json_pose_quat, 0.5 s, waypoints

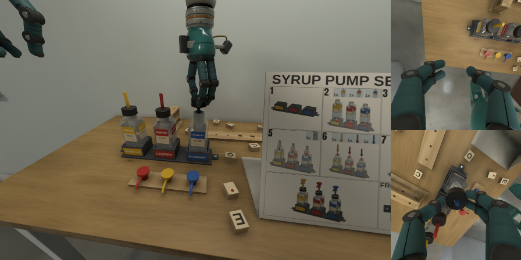R 543 44 199, -3 0 -100, -85 -53 2, 33, tips 0 -25 145, 12 25 146, -12 25 146. L 441 367 308, 0 0 -100, 8 -100 0, 40, tips 0 29 145, 12 -28 147, -12 -28 146. Base. Head 7 29. Camera 198 11 288, 87 11 -48, 12 -99 0
{"right": {"position": [0.543, 0.044, 0.199], "rotation": [0.007, 0.873, -0.487, -0.012], "gripper": 0.033, "thumb": [0.000, -0.025, 0.145], "index": [0.012, 0.025, 0.146], "middle": [-0.012, 0.025, 0.146]}, "left": {"position": [0.441, 0.367, 0.308], "rotation": [0.001, 0.999, 0.039, 0.001], "gripper": 0.040, "thumb": [0.000, 0.029, 0.145], "index": [0.012, -0.028, 0.147], "middle": [-0.012, -0.028, 0.146]}, "base": [0.000, 0.000, 0.000], "head": [0.121, 0.498]}

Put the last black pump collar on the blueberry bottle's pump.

{"right": {"position": [0.543, 0.043, 0.183], "gripper": 0.018, "thumb": [0.000, -0.005, 0.137], "index": [0.012, 0.008, 0.141], "middle": [-0.012, 0.008, 0.141]}, "left": {"middle": [-0.012, -0.029, 0.146]}}
